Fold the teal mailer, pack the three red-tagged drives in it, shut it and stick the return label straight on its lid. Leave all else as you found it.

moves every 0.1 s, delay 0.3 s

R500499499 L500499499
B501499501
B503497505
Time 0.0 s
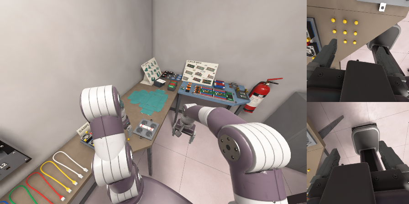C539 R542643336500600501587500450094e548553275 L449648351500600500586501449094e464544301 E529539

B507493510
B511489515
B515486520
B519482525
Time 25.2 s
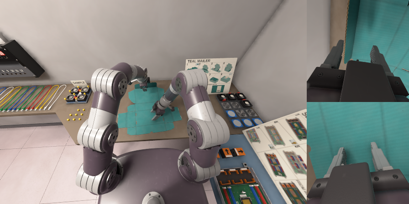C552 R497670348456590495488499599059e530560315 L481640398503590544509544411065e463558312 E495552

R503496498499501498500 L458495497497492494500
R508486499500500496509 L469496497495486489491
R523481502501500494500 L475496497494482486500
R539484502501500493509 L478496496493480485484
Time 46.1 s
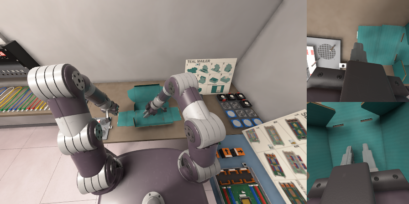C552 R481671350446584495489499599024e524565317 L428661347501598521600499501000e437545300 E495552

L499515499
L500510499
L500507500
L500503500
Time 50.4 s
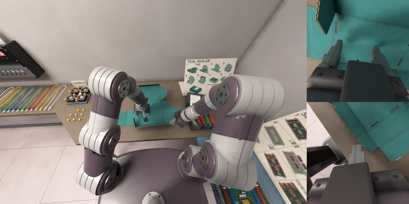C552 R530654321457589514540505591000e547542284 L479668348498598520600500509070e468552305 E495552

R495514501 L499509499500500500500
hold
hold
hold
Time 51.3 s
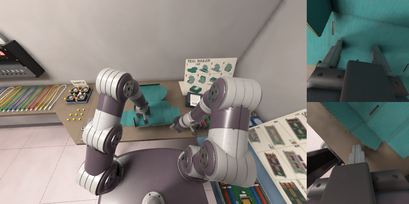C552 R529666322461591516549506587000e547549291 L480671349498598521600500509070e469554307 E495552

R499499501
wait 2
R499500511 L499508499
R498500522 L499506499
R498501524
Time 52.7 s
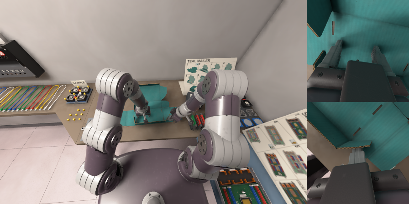C552 R525665338462591515549506587000e545549301 L480671349498598521600500509070e468554307 E495552

R476501493
R480502489
R485503486
R490504486
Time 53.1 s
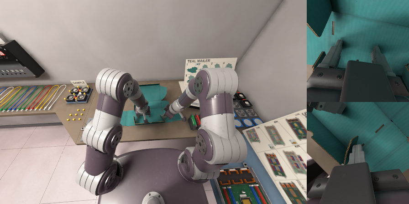C552 R515663342462591515549506587000e539549301 L480671349498598521600500509070e469554307 E495552

R493503488
R496496495
R500487502
R506479510
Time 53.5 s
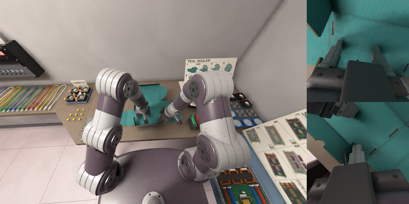C552 R509664337462591516549505587000e535550298 L480671349498598521600500509070e469554307 E495552

R512475515
R521476520
R527480523
R526488524503500501500
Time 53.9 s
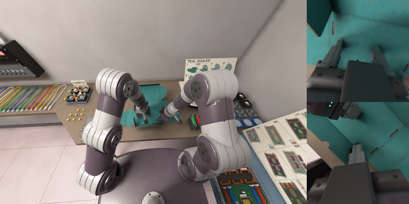C552 R509660337462591516549505587000e536546296 L480671349498598521600500509070e469554307 E495552

R523497524506500502500
R523502529508500503500
R525504536510500503500
R521505542512500503500e515516521
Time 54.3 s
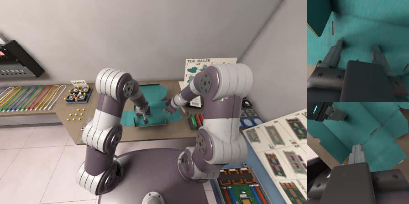C552 R520651347461590518549504587000e543544297 L480671349498598521600500509070e469554307 E495552

R515507546512500504500e512518525
R506507549512500504500e508521528
R498509548512500503500e504523526
R491514541508501502500e498524525
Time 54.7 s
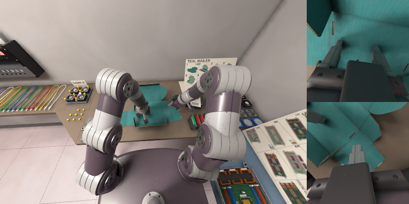C552 R529653363456585530548494587000e549550306 L480671349498598521600500509070e469554307 E495552

R486520532e494525523 Le501505504
R483522518
R483521505
R490513492
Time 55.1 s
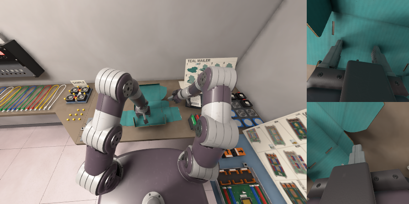C552 R529657379453579539548486586000e550557315 L480671349498598520600500509070e468553306 E495552

R497504482
R502499475
R501501469
R498502465
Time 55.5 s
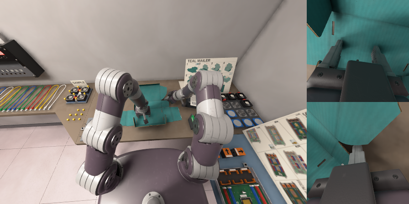C552 R523665383453578540549485586000e547564320 L480671348498598520600500509070e469553306 E495552

R493501463
R485498469499499500500
R479495476
R475495484
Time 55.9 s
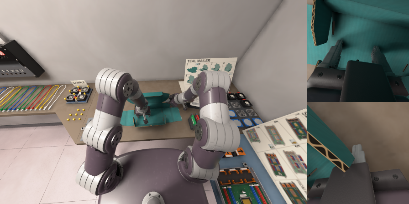C552 R524663373453578542550484585000e547559313 L479671349498598521600500509070e468553307 E495552

R474497490
R475501498
R476503504
R480506509
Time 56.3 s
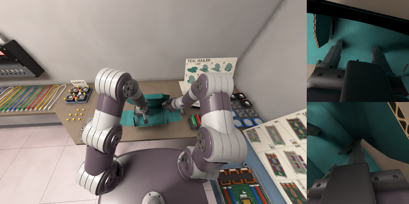C552 R517661362453578541549485586000e543556305 L480671349498598520600500509070e468553306 E495552

R485507511
R489506511
R493505510
R496503508
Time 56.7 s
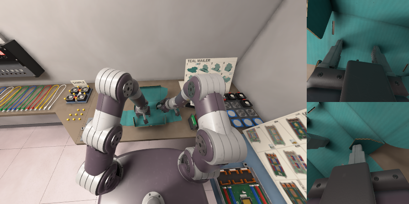C552 R507663364453578540549485586000e538558306 L480671349498598520600500509070e469553307 E495552

R499500504
R502492495
R506484486
R511478480e507479480
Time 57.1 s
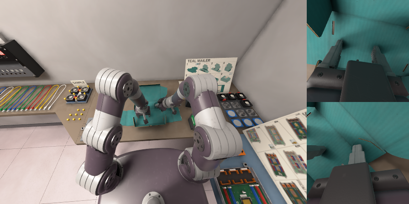C552 R504665368453578540549485586000e536561310 L480671348498598520600500509070e469553306 E495552

R514475478e509476477
R518474477e510475475 Le502503505
R519476476500499499524
R514485481499492494500
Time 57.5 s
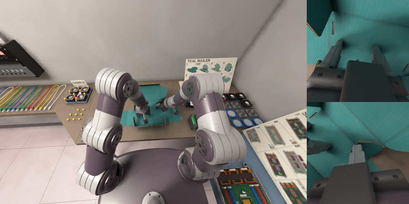C552 R507660363453578541549485586000e538556305 L480671349498598521600500509070e469554307 E495552

R508494487498486489540
R505499491498483486523
R503499492498482485531
R504498491498481485500
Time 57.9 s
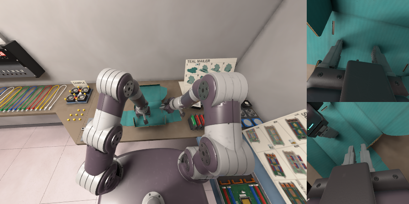C552 R514651354454581537542482589038e541546295 L480672349498598521600500509070e469554308 E495552

R504498491498481485523
R505498492499482486500
R504498493499483487500
R503498495499489491500
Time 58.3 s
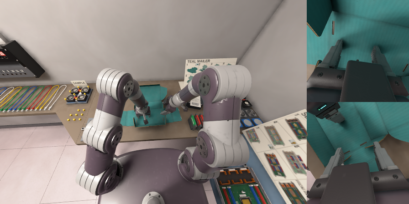C552 R515650350463589526517479596071e540543295 L480672349498598521600500509070e469554307 E495552

hold
hold
hold
R500500500
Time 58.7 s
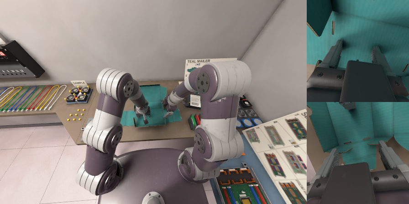C552 R517649348475595518491480597094e537540295 L480672349498598521600500509070e469554307 E495552

hold
hold
R499501499
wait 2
R500499500
hold
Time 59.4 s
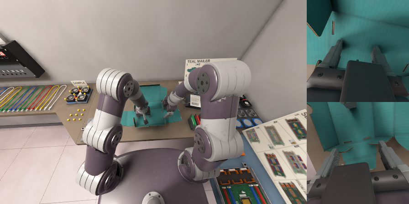C552 R517650347475595517491480598094e537540295 L480672349498598521600500509070e469554307 E495552

R501504500499501500500
R503512499497501500500
R503514502498501500500
R501509508500501500500
R500506511502500500500
R499507513503500500500
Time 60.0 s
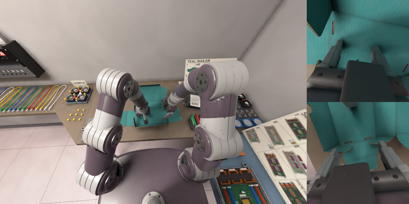C552 R518652347475596516491482598094e537542297 L480672349498598521600500509070e469554307 E495552

R498508513504500500500
R498510511
R498511508501499500500
R498510505498499500500
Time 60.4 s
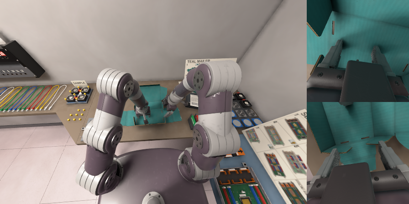C552 R518654351475595516493482598093e537544301 L480672349498598521600500509070e469554308 E495552

R498509501497500500490
R499508496498500499500
R499507493499500499484
R499508490497499500500
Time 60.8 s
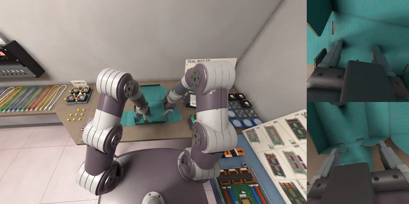C552 R518656355475596515492483598093e537546305 L480672349498598521600500509070e469554307 E495552

R499508491496499500486
R500509491494500499500
R500508492493500499488
R499509492491500499500
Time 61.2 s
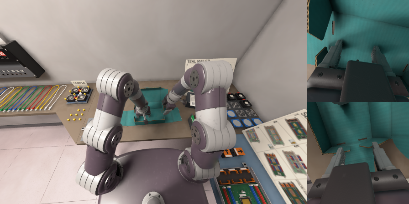C552 R518657354475596512492486599066e537546306 L480672349498598521600500509070e469554308 E495552

R500508494492500499490 L499499498
R500509495493500499500 L499486494
R500506496 L499469490499500499483
R499505496498500500500 L499456486499500498500
